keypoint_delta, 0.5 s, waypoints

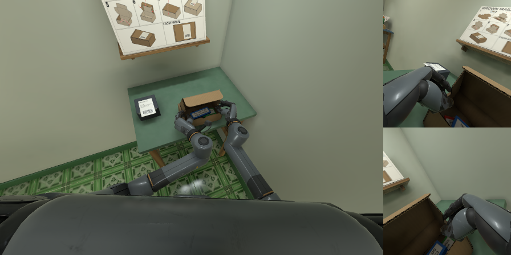R 147 555 480, -62 39 68, 70 -11 70, 10, tips 16 34 124, 25 65 127, 6 57 124, -14 43 56. L -30 552 418, 11 43 90, 97 14 -19, 11, tips 15 -34 124, 25 -65 126, 6 -57 124, -14 -43 57. Base. Head 2 58. Camera 1446, 0 85 53, 100 0 0

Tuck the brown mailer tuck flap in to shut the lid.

R518492476485503485514499513t501489500i501507497m500513501r500498510 L502492470520503496480497504t501510500i501493498m500489501r500503509 B500500500 E499500
